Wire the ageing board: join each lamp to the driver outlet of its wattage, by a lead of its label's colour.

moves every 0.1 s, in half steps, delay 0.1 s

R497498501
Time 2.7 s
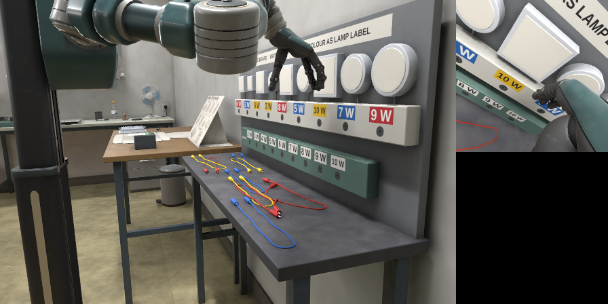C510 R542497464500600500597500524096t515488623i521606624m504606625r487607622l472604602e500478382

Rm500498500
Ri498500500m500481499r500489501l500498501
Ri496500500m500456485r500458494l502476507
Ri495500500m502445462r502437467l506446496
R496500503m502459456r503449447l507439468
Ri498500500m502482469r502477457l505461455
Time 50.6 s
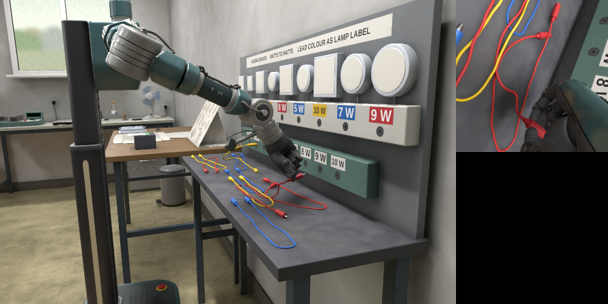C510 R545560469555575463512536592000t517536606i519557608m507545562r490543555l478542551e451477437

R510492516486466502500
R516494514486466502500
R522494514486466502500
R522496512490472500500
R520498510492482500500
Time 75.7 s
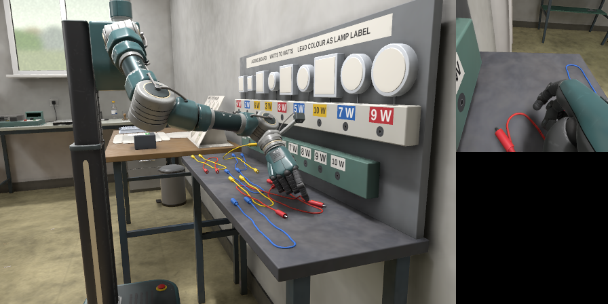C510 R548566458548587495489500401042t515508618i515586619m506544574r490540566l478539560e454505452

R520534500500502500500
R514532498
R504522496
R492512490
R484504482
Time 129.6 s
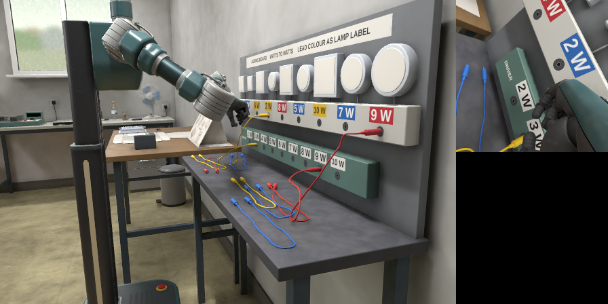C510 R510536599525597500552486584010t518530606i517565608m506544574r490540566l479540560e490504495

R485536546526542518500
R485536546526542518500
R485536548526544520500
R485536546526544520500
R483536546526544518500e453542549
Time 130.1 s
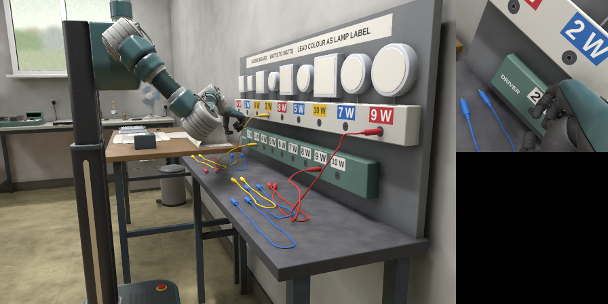C510 R506546612511598517584482552010t518530606i517565608m506544574r490540566l479540560e478520508

R483536546526544518500
R483536546526542518500
R483540546526542520500
R485544544524542518500
R485550540524540518500
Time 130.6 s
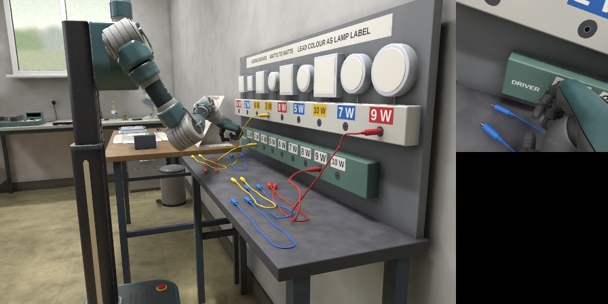C510 R502556625504593538599491511010t518530606i517565608m506544574r490540566l479540560e464531522

R490554528520532514500e458514533
R494552516512522510500e484504516
R498532506506512504500e498500506
hold
hold
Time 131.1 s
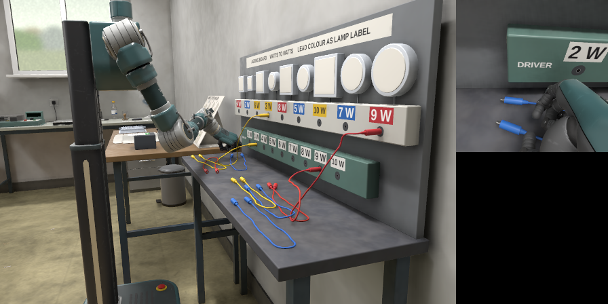C510 R500567631506588548599500489010t518530606i517565608m506544574r490540566l479540560e455534529

hold
hold
hold
R500498500
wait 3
R500516514e512492510
R502534526e524484520
R504538528500502500500e528482522
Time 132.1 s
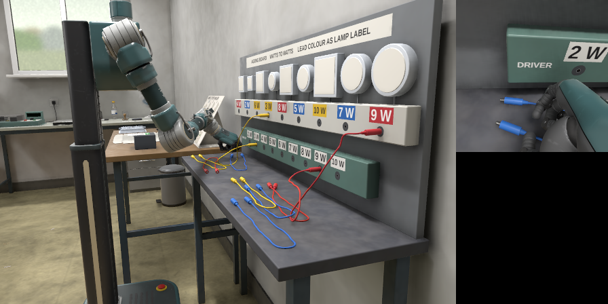C510 R501568632506588548599500489010t518530606i517565608m506544574r490540566l479540560e456534530

R502532522e526484518
R500526512e518486512
R498522506e512490506
R498514502
hold
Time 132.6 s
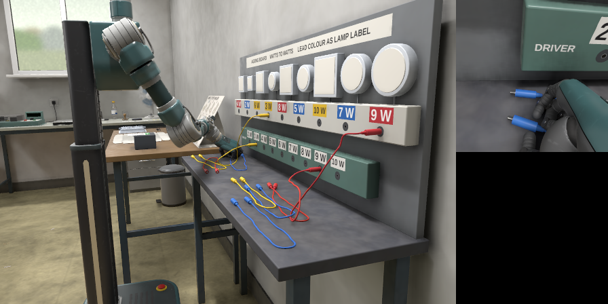C510 R501576637506588548599500488010t518530606i518565607m506544574r490540566l479540560e462530534

Rt500499501
Rt500502501i500498501
Rt499504501i500496501
hold
Rt500504500i501495500
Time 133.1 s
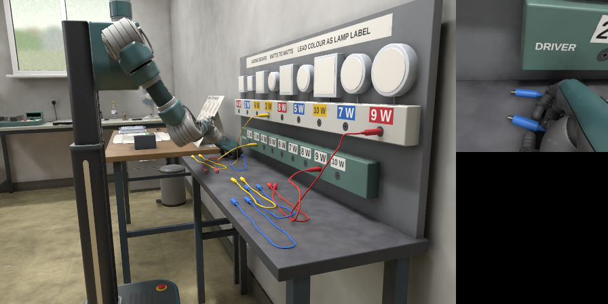C510 R502576637506587548599500488008t518531606i518564608m506544574r490540566l479540560e462529534

Ri501495500
Ri501495500
Rt499502500i500498500
Rt499500499i500498499m500500499l500500499
Rt500503497i501496497m500500497r500500497l500500497
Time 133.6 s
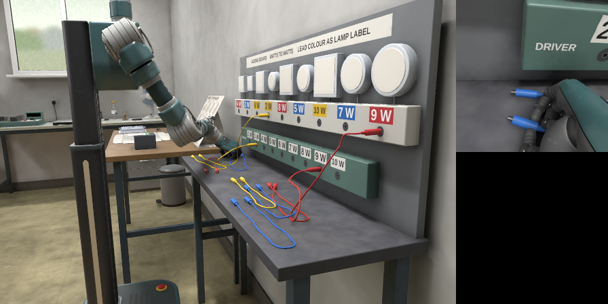C510 R502576637506587548599500488003t518534606i519559608m506544574r490540566l479540560e462529534

Rt500506496i501493496
Rt500506497i501494497m500500497r500500497l501500497
Rt500506498i501493498m500500497r500500497l501500497
Rm500500497r500500497
Rm500500497r500500497l500500498
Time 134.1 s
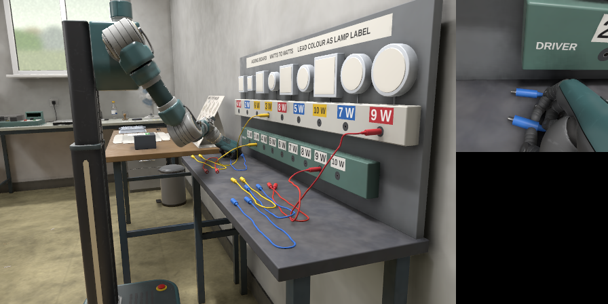C510 R502577637506588548599500488001t518535605i519558606m506544571r490540563l479540557e462529534

Rm500500497r500500497l500500498
hold
Rm500500497r500501498l500501498
hold
Rm500500497r500501498l500501498
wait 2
R498480500t500510495i501489494m500501500r499502500l500501500e518490496
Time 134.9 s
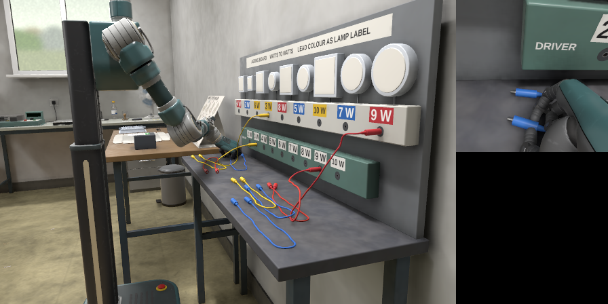C510 R502577637506588548599500488001t518535605i519557607m506544563r491541557l478541552e462529534

R498456498502502502500t501514493i502486492e532482494
R500448492504510506500t502515492r499502500e524488492
R498456482506520512500t501512494i502489494m500500499r500501499l500500499e504500494
R498470476510526516500t500507497i501493497e492508494
R500484474512530518500e486510492
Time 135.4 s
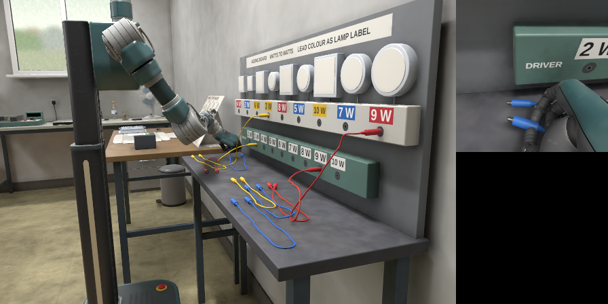C510 R502568635506586550598505480001t518535605i519557607m506545563r490543556l478542551e466528533

R502490472510530518500
R502490472510530518500t501507497
R500490474512532518500
R500490474512532518500
R498488474510530518500
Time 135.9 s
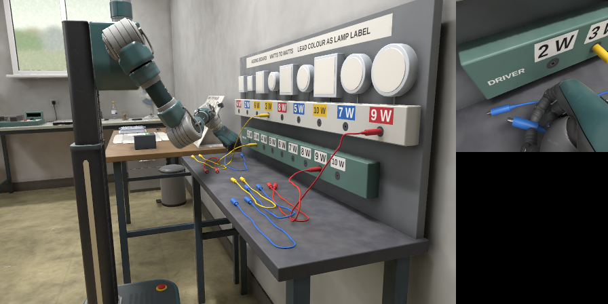C510 R502564628507582557586524456001t518535606i518557608m506545562r490543556l478542551e462531530

R500490472510530518500
R500490474512532516500
R500490474512532516500e488506496
R498488474510530518500e508498492
R500488474510530518500e510498490
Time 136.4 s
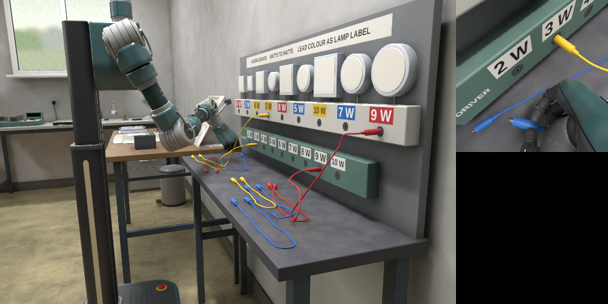C510 R503561621512576564565542437001t518535606i518557608m506545562r490543556l478542551e456534530

R502488474512530518500e496502494
R500490474512530518500
R506492480510530518500
R514494488510528518500e504498510
R522496500508524514500e526488506
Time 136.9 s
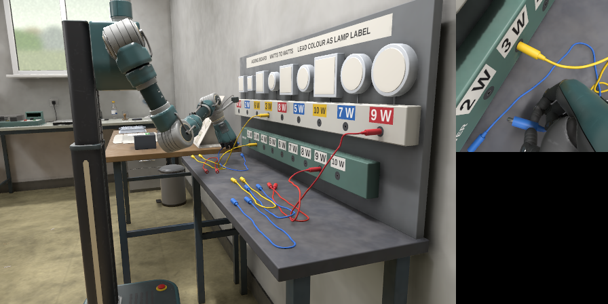C510 R504558614518572567537558428001t518535606i518557608m506545562r490543556l478542551e455534529

R524498504506518510500e534484503
R514498504e522488502
R504498502
hold
hold
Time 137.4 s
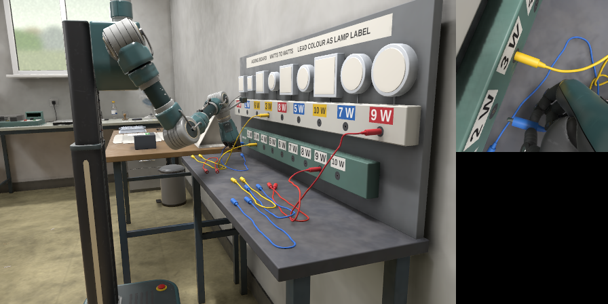C510 R509557614521570568523564427001t518535606i518557608m506545562r490543556l478542551e460532529

R502496502500508498500e504498502
R504494502502514494500e508496502
R506494504502514494500e512494502
R508496504502512496500
R512496504500508498500e512492506
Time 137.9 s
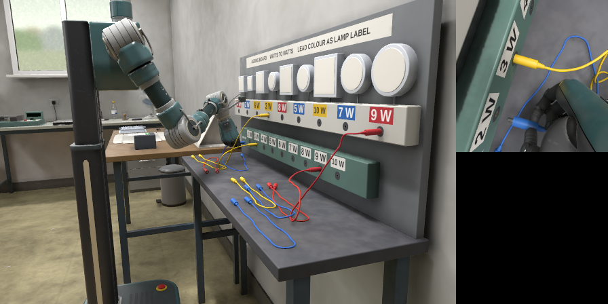C510 R510556615527569567520564426001t518535606i518557608m506545562r490543556l478542551e461531530

R512498504500504498500
R512498504
R508500504
R506498504
R504500504
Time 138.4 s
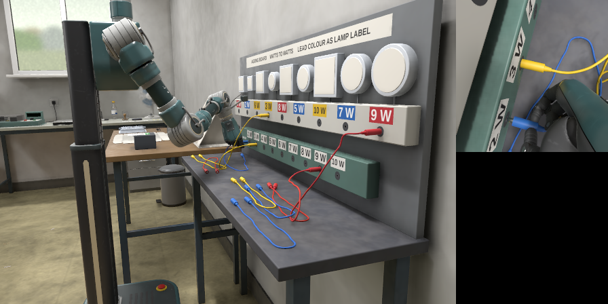C510 R514556616532568566517564425001t518535606i518557608m506545562r490543556l478542551e463530531

R506498504e512492500
R506498504t501508496i502491495e518490498
R506498502t501510496i502489494
Rt502512495i503488493
Rt502513494i503487492
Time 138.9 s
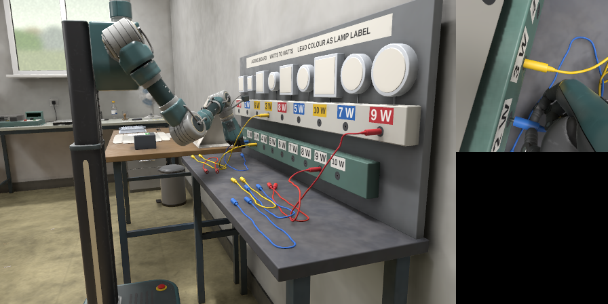C510 R514556616531568566517564425001t517535605i518557608m506545562r490543556l478542551e465528531

Rt503514493i503485491
Rt503518490i504482488
R506498502t504522486i505478484
R508498504t504523485i505478483
R508498504i505477483
R510498504
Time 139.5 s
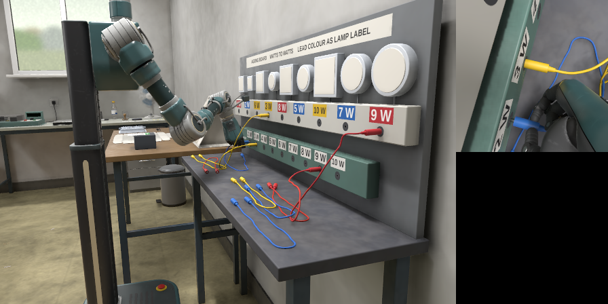C510 R515556616531568566517564425000t517536606i518557608m506545562r490543556l478542551e466528531

R512498504
R514498504
R516496504
R518496506
R520498506
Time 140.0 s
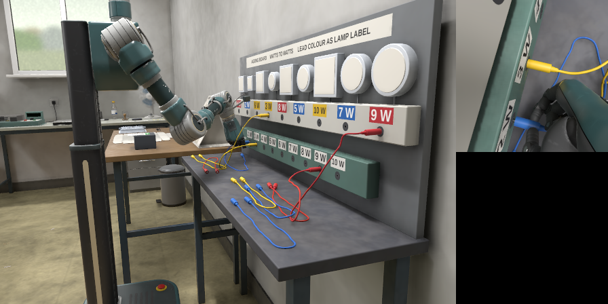C510 R515556616531568566517564425000t516536605i518557608m506545562r490543556l478542551e466528531

R518498506
hold
hold
R506498502
R500498500t504518489i504482488
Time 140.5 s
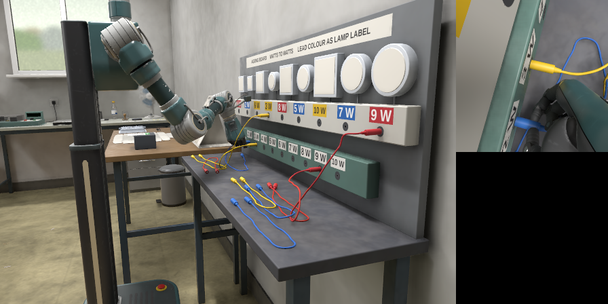C510 R517556617531568566517564425000t515536605i518557608m506545562r490543556l478542551e466528532

R498498500t501506497i501493497
R500498500t500499500i500501500
Rt500499500
Rt500498500i500502500
Rt500498500i500502500
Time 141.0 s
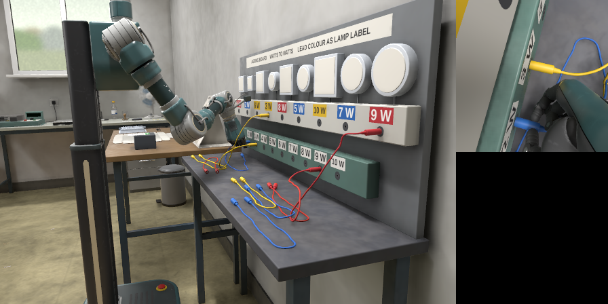C510 R517556617532568566517564425002t515535606i518559608m506545562r490543556l478542551e466528532

Rt500494500i499506500m500500502r500499501l500499501
Rt500488500i498511499m500499506r500499502
Rt500485502i498515499m500499509r500498506l501498505
Rt500486506i498516504m500499507r500499504l501499504
Rt498485512i498515511m500500505r500499506l501499506
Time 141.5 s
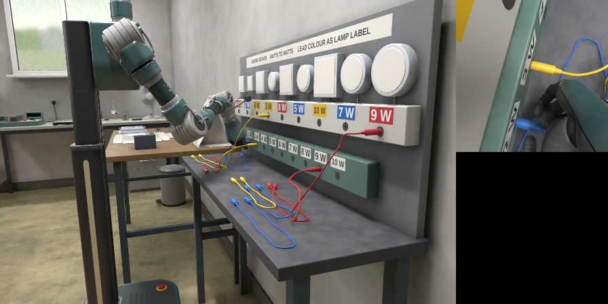C510 R517556617532568566517564425019t515523606i517570608m506544568r490542558l478540553e466528532

Rt498490509m500500503r500499505
Rt499495505i500505506l500499504
Rt500498502l500500502
Rt501499501m500500501r500500501
hold
